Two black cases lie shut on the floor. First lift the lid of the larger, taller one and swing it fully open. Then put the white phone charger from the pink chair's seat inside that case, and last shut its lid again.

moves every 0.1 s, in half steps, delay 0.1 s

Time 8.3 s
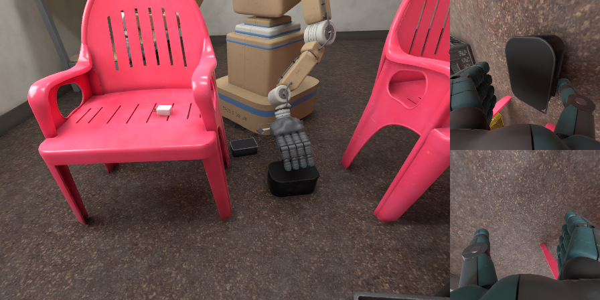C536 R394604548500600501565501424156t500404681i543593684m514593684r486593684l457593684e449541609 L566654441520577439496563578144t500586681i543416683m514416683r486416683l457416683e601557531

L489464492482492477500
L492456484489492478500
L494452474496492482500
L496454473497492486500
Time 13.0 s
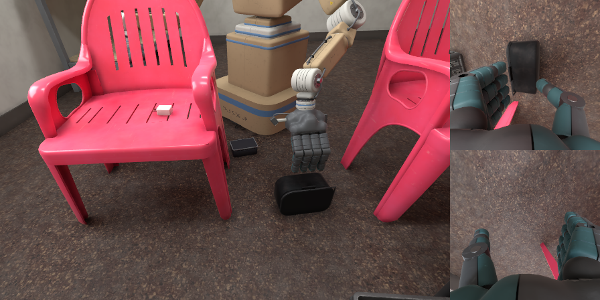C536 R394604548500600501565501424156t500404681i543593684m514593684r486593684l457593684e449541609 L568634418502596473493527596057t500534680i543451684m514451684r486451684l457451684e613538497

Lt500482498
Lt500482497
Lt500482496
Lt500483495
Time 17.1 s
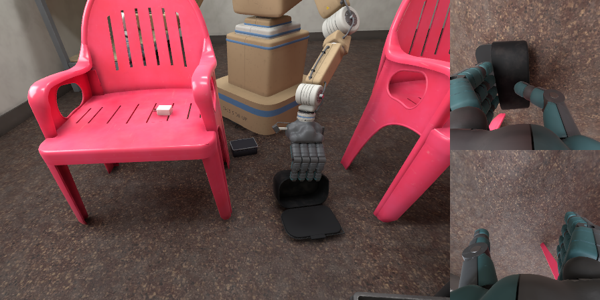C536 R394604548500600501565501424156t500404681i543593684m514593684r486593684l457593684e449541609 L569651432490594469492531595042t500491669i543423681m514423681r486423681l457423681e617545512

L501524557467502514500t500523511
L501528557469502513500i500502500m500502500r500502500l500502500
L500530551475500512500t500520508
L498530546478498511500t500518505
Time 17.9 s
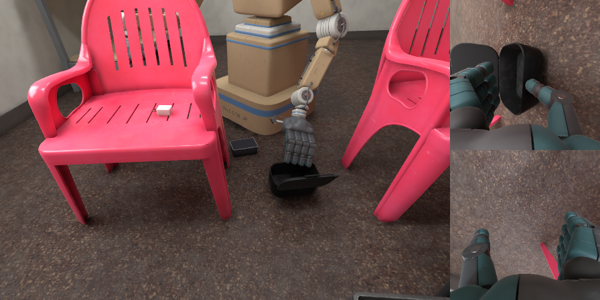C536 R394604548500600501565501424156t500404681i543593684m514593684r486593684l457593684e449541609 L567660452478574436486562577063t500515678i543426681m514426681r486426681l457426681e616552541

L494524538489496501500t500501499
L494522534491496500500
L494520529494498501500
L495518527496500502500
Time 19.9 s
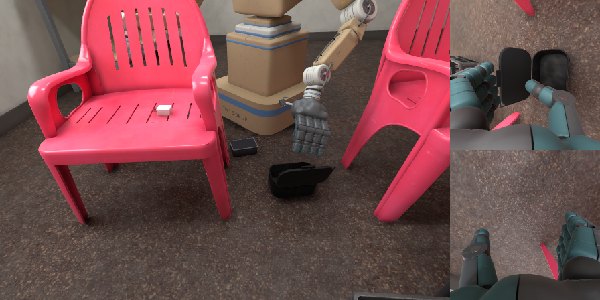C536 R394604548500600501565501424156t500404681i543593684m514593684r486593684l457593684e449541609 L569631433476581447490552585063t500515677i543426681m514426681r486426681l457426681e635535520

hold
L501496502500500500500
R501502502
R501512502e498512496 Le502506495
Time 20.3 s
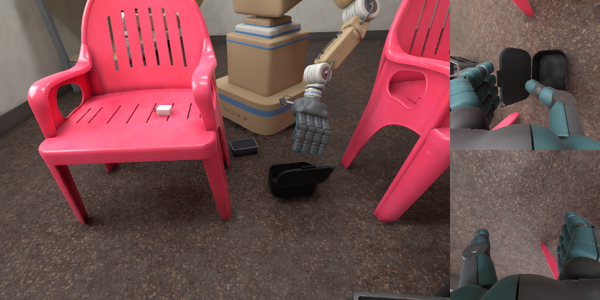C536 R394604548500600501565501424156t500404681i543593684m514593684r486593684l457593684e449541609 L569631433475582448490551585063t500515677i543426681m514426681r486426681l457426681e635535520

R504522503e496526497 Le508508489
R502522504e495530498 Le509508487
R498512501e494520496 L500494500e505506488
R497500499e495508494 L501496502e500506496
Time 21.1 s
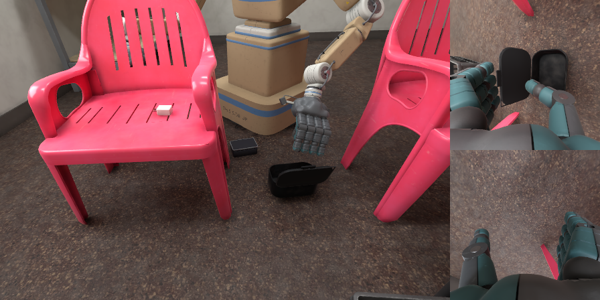C536 R394609548500600501565501424156t500404681i543593684m514593684r486593684l457593684e449548609 L570631433475582448490551585063t500515677i543426681m514426681r486426681l457426681e638536517

L465468488496496493500t500514503i500509503m500509503r500509503l500509503
L432438475495490485500t500524504i500514503m500514503r500514503l500514503
L421420465494488483500i500517502m500517502r500517502l500517502
L433418464495488485500i500513501m500513501r500513501l500513501
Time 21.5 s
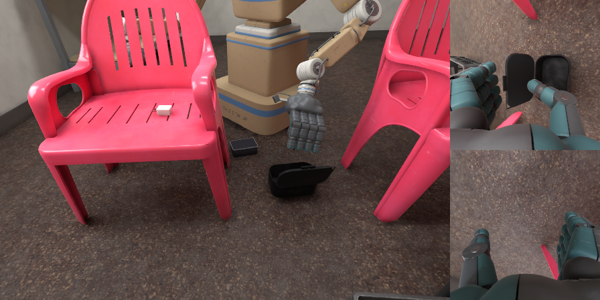C536 R394609548500600501565501424156t500404681i543593684m514593684r486593684l457593684e449548609 L560623429483582445489554583066t500527679i543435683m514435683r486435683l457435683e631540512

L438414464497490488500i500512500m500512500r500512500l500512500
L440412465499492489500i500512500m500512500r500512500l500512500
L441410466502494490500i500512500m500512500r500512500l500512500
L442408468505496491500i500512500m500512500r500512500l500512500
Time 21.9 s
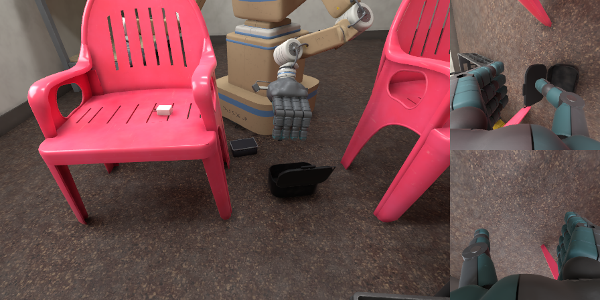C536 R394609548500600501565501424156t500404681i543593684m514593684r486593684l457593684e449548609 L547605421495582443488556582061t500538680i543450684m514450684r486450684l457450684e620541500

L443406470507498492500i500512500m500512500r500512500l500512500
L445406473510502493500t500495498i500501499m500501499r500501499l500501499
L446404475510506493500t500501500i500502500m500502500r500502500l500502500
L445404478513508494500t500499500i500502500m500502500r500502500l500502500
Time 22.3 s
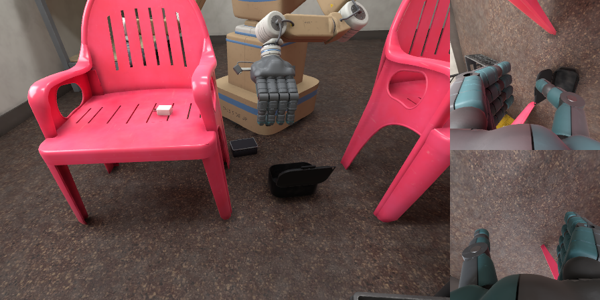C536 R394609548500600501565501424156t500404681i543593684m514593684r486593684l457593684e449548609 L535586415499585448491552585051t500537680i543460684m514460684r486460684l457460684e607535484

L445404482513508496500t500495499i500506500m500506500r500506500l500506500
L446402484514510497500t500502500i500502500m500502500r500502500l500502500
L445402487513512500500i500502500m500502500r500502500l500502500
L444404490512514501500
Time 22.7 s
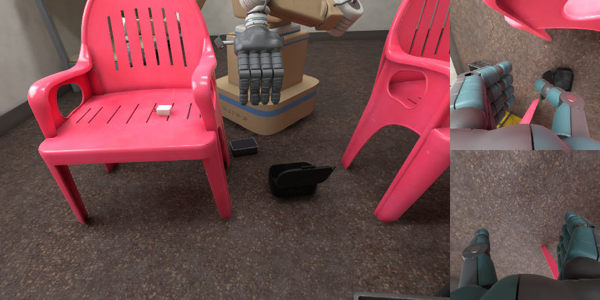C536 R394609548500600501565501424156t500404681i543593684m514593684r486593684l457593684e449548609 L522565411499590457498543590047t500536680i543463684m514463684r486463684l457463684e594526471

L441408493512514503500
L437410493513514505500
L431416496512514507500
L422424500513514509500
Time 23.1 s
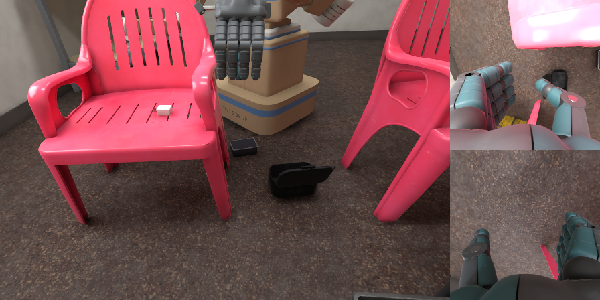C536 R394609548500600501565501424156t500404681i543593684m514593684r486593684l457593684e449548609 L509547409492594467507533594048t500538680i543464684m514464684r486464684l457464684e579517464

L413440504513512509500
L404456509512510510500
L401480515510508506500
L401500521511504504500
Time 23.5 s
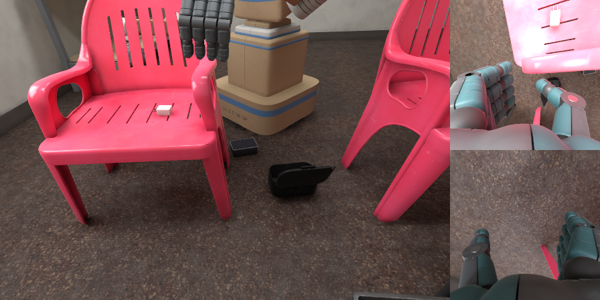C536 R394609548500600501565501424156t500404681i543593684m514593684r486593684l457593684e449548609 L489536410484596479514524596049t500538680i543464684m514464684r486464684l457464684e557512463

L403522529509500500500
L408538536507498496500
L418552542506496495500
L426560545505496493500
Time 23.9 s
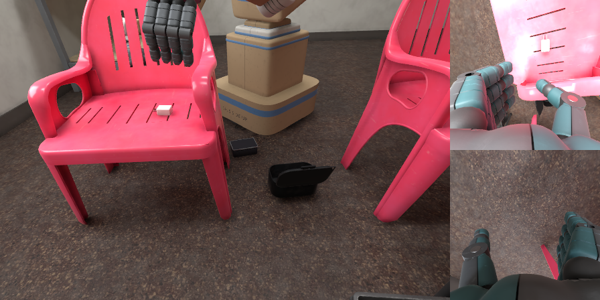C536 R394609548500600501565501424156t500404681i543593684m514593684r486593684l457593684e449548610 L468542417486598487515515598049t500538680i543464684m514464684r486464684l457464684e536512470

L437570549505496491500
L445574551504494489500
L459574549503494488500
L469564542504494489500
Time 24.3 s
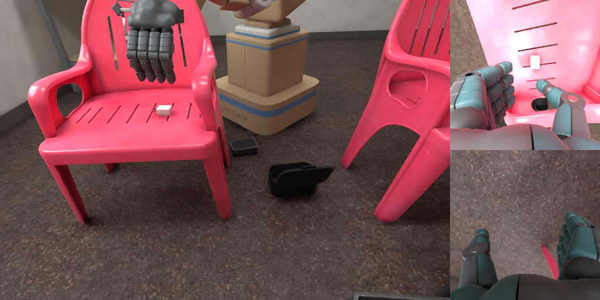C536 R394609548500600501565501424156t500404681i543593684m514593684r486593684l457593684e449548610 L454558427494599491512509599049t500538680i543464684m514464684r486464684l457464684e523514480

L484544530504496494500
L494522519501498497500
L499506507
hold
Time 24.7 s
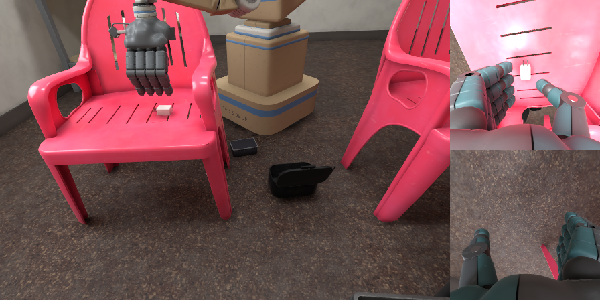C536 R394609548500600501565501424156t500404681i543593684m514593684r486593684l457593684e449548610 L451567432500600493511507599049t500538680i543464684m514464684r486464684l457464684e519515483

hold
hold
L503522496500498500500
L504546494
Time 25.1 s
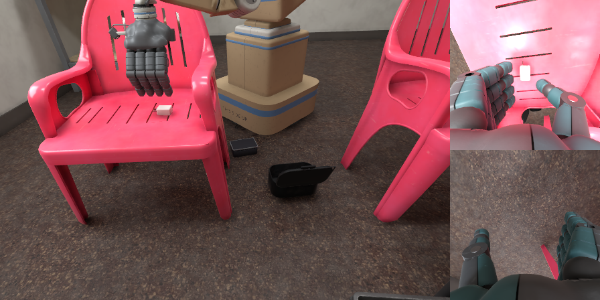C536 R394609548500600501565501424156t500404681i543593684m514593684r486593684l457593684e449548610 L451569432499600493510507599049t500538680i543464684m514464684r486464684l457464684e519515483

L503550496500498500500
L504538498
L503530501
L503528501
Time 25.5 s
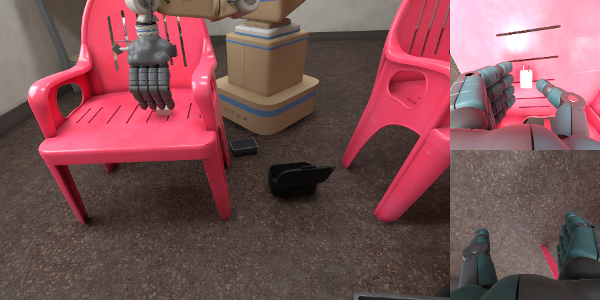C536 R394609548500600501565501424156t500404681i543593684m514593684r486593684l457593684e449548610 L451579431500600493509507599049t500538680i543464684m514464684r486464684l457464684e519516484

L503524501
L504522503
L504512505
hold
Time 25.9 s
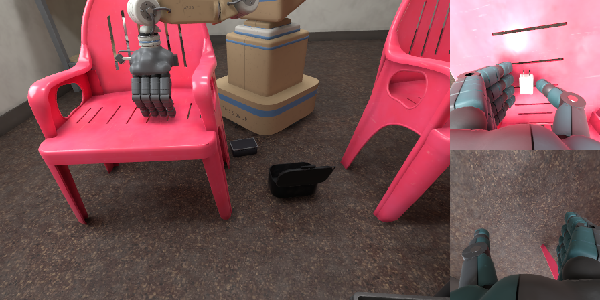C536 R394609548500600501565501424156t500404681i543593684m514593684r486593684l457593684e449548610 L451585431500600493509507599049t500538680i543464684m514464684r486464684l457464684e518516485

hold
hold
Lt500498501i500503500m500503500r500503500l500503500
Lt500492501i500509500m500509500r500509500l500509500
Lt500489500i500512500m500512500r500512500l500512500
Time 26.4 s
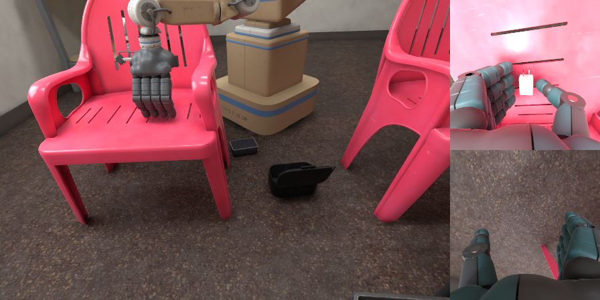C536 R394609548500600501565501424156t500404681i543593684m514593684r486593684l457593684e449548610 L451585431500600493509507599044t500537680i543467684m514467684r486467684l457467684e518516485

Lt500488500i500511500m500511500r500511500l500511500
Lt500493498i500503499m500503499r500503499l500503499
Lt500499500i500502500m500501500r500501500l500502500
Lt500494498i500503499m500503499r500503499l500503499
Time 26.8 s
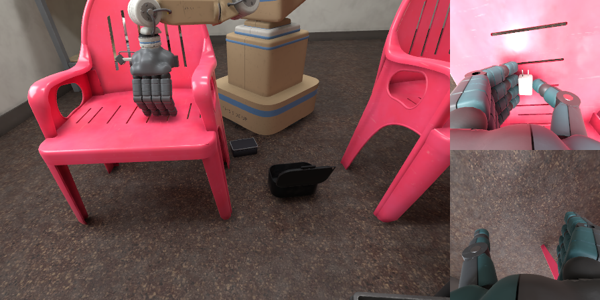C536 R394609548500600501565501424156t500404681i543593684m514593684r486593684l457593684e449548610 L451585431500600493509507599029t500529680i543475683m514474683r486474683l457475683e518516485

Lt500486495i500508498m500508498r500508498l500508498
Lt500477492i500511497m500511497r500511497l500511497
Lt500477492
L504490503t500479492
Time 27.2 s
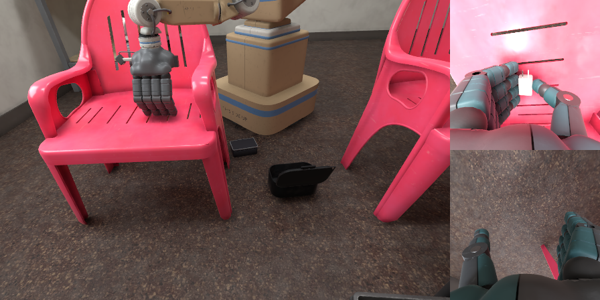C536 R394609548500600501565501424156t500404681i543593684m514593684r486593684l457593684e449548610 L451585431500600493509507599026t500528680i543477683m514476683r486476683l457477683e518516485

L504468503t500480493i500509497m500509497r500509497l500509497
L504442503t500481493
L505424497501502502500i500508497l500508497
L509420491499508503500
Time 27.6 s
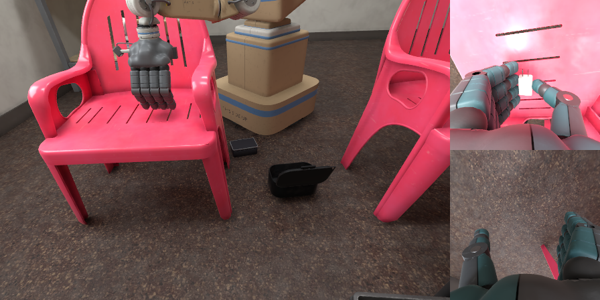C536 R394609548500600501565501424156t500404681i543593684m514593684r486593684l457593684e449548610 L451575431499600493510507599026t500528680i543476683m514476683r486476683l457477683e519516483

L515412477498516505500t500482494
L524406466499522507500
L536404456500524509500
L546410453501526511500
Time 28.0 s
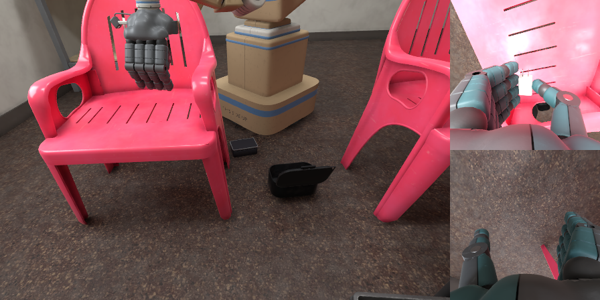C536 R394609548500600501565501424156t500404681i543593684m514593684r486593684l457593684e449548610 L455556423493599492524510597026t500528680i543477683m514476683r486476683l457477683e525511476

L560418453503526512500
L572428456503524512500
L583440460503522512500
L592452464503522510500
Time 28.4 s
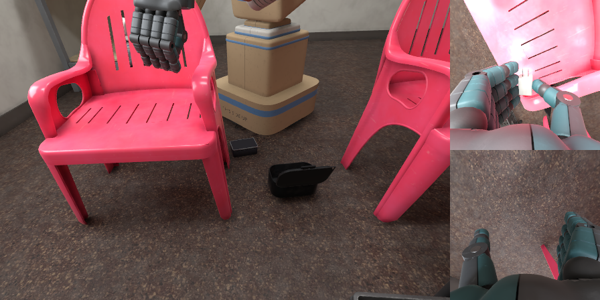C536 R394609548500600501565501424156t500404681i543593684m514593684r486593684l457593684e449548610 L470540413483598496541511591026t500528680i543477683m514476683r486476683l457477683e540506466

L599464470502522508500
L604476476502522504500
L606490484503520501500
L606504493503520496500
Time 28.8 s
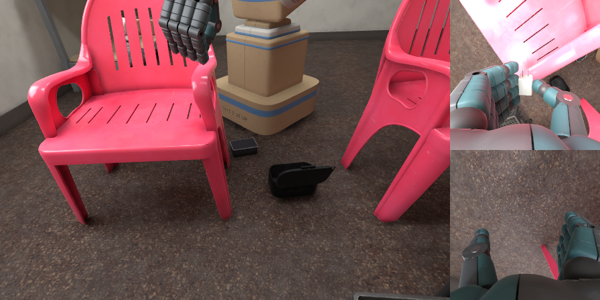C536 R394609548500600501565501424156t500404681i543593684m514593684r486593684l457593684e449548610 L492536408478598500555512583026t500528680i543477683m514476683r486476683l457477683e561505459

L605520500501522493500
L599532507502522490500
L594544514504520489500
L587554518503520488500
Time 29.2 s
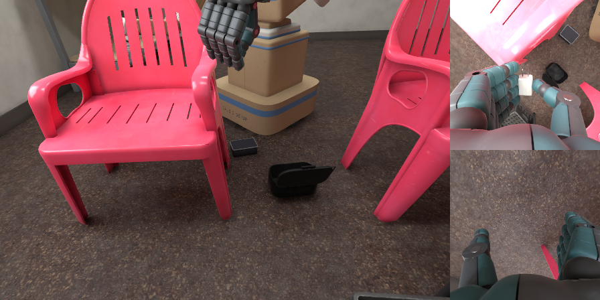C536 R394609548500600501565501424156t500404681i543593684m514593684r486593684l457593684e449548610 L513543409485599505568507573026t500528680i543477683m514476683r486476683l457477683e581505459

L579564521502522486500
L572570525502522486500
L565576528503520488500
L561580528501520488500
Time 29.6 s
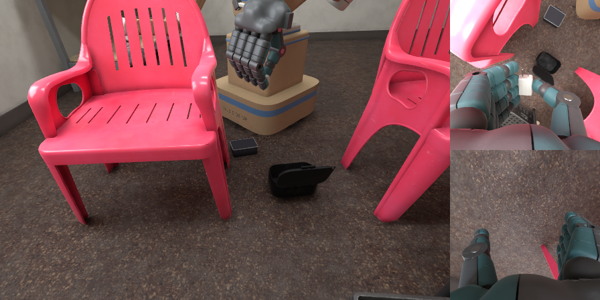C536 R394609548500600501565501424156t500404681i543593684m514593684r486593684l457593684e449548609 L530559414495600508580499561026t500528680i543477683m514476683r486476683l457477683e593510463

L556584528501520488500
L552586528500520491500
L547588528501518493500
L545588529499518494500
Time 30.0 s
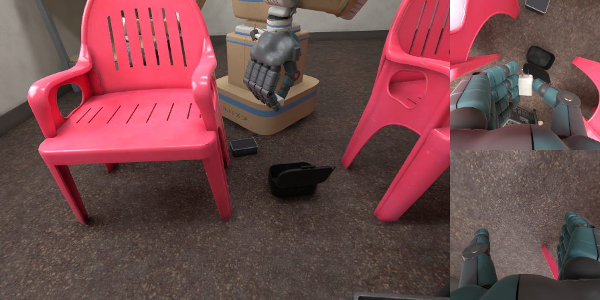C536 R394609548500600501565501424156t500404681i543593684m514593684r486593684l457593684e449548609 L541579419504600508588493548026t500528680i543477683m514476683r486476683l457477683e601518469

L544588530498520496500
L544588530496520497500
L541590529496520497500
L541592529496520500500
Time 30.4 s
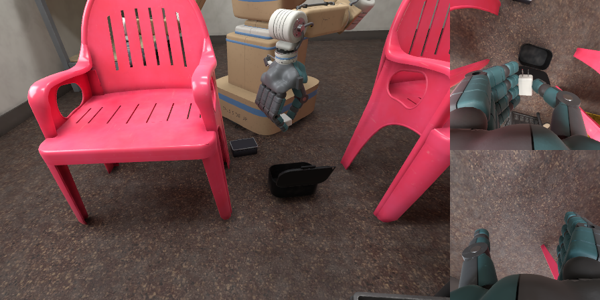C536 R394609548500600501565501424156t500404681i543593684m514593684r486593684l457593684e449548609 L551600426508600506594491534026t500528680i543477683m514476683r486476683l457477683e607527477

L544590530495518503500
L545588529493518504500
L546588526491520504500
L550586525489518505500
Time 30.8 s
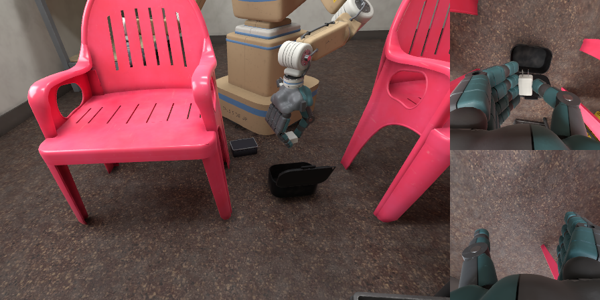C536 R394609548500600501565501424156t500404681i543593684m514593684r486593684l457593684e449548609 L560620431506600500598494520026t500528680i543477683m514476683r486476683l457477683e614535488

L553578523488516508500
L549564518488514508500
L535542512491510504500
L519520506495506503500
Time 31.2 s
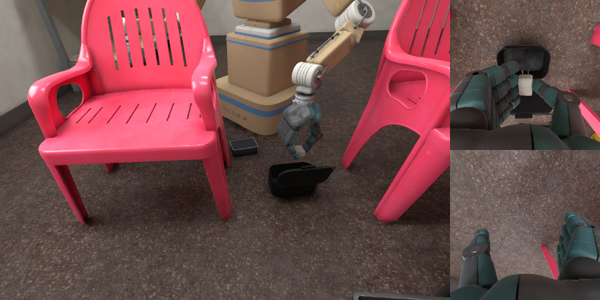C536 R394609548500600501565501424156t500404681i543593684m514593684r486593684l457593684e449548609 L570635435501600492600500510026t500528680i543477683m514476683r486476683l457477683e621538497

L508504503
L504498503
hold
hold
L497532499502500499500
